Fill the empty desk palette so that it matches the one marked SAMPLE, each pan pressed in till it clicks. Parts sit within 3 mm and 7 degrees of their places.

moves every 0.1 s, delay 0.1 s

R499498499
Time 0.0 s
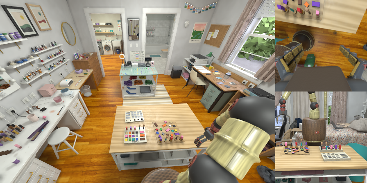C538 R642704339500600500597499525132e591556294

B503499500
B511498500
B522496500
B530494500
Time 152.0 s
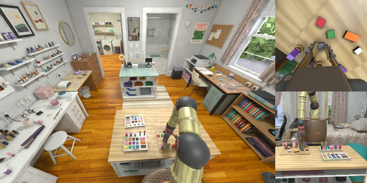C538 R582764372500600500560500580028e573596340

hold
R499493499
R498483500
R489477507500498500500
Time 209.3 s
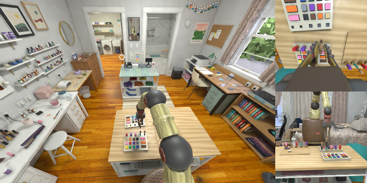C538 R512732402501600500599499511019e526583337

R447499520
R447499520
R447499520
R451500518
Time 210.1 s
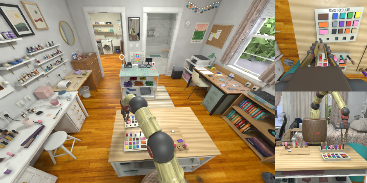C538 R470733417501600499599499513019e506599343

hold
hold
hold
hold
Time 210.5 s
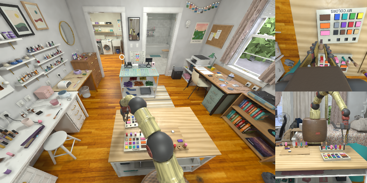C538 R469735418500600500599500513019e505600343

hold
R502498500
R503498500
R504498499
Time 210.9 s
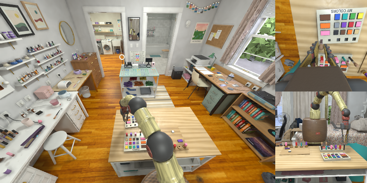C538 R469735418500600500599500513019e505600343

hold
hold
hold
hold
hold
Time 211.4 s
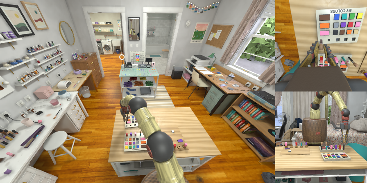C538 R469735418500600500599500513019e506600343

hold
R501508495
R501517491
R501520491
R500514496
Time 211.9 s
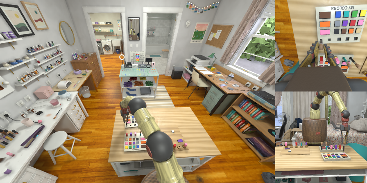C538 R469740416500600500599500513019e505602344

R501510499
R502508499
R502504499
hold
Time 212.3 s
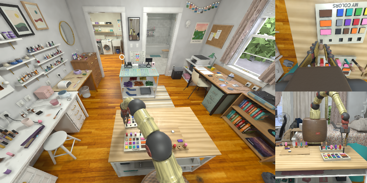C538 R469745415500600500599500513019e504605344

hold
hold
hold
R501504500
R501508499
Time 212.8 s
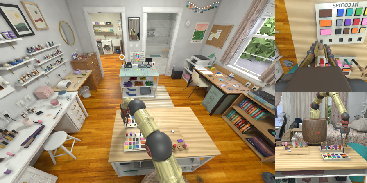C538 R469745415500600500599500513019e504606345

R502507499
R501501499
hold
hold
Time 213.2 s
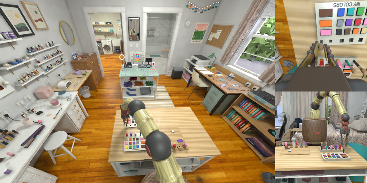C538 R469747416500600500599500513019e504608345

R502501498500500500516
hold
hold
hold
R501499499
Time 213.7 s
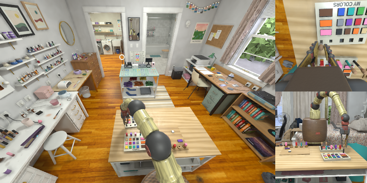C538 R469748416500600500599500513025e504608345

hold
hold
hold
R502493499
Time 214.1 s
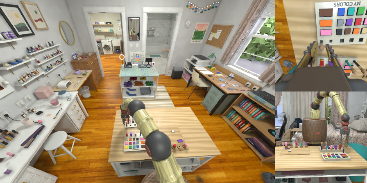C538 R469748415500600500599500513035e504608345

R501482499
R503473499
R506468497
R518472490
